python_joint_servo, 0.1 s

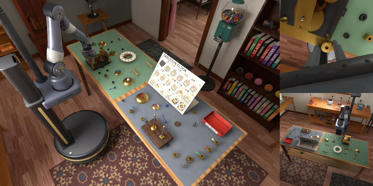R joints -23 31 113 2 36 -18, 368 152 106, -1 0 -100, 64 -77 0, 34. Torso joints 577. Base. Camera 1 -1084 1099, 38 52 -77, 80 -60 -1
arm.servo_j([-0.406, 0.545, 1.969, 0.029, 0.629, -0.309])
arm.gripper.move(0.034)
torso.move(0.577)
base.move(0.000, 0.000, 0.000)

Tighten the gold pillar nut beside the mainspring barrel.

arm.servo_j([-0.406, 0.544, 1.972, 0.029, 0.620, -0.771])
